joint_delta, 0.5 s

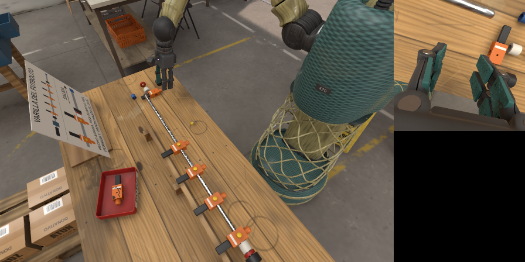R joints 168 43 -10 116 124 41 27, 620 -520 130, 20 -1 -98, -17 -99 -3, 50. Torso joints 565. Base. Camera 983 157 734, -38 -48 -79, -75 66 -4

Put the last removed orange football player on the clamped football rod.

R462556480405532625398500 T499 B500500500
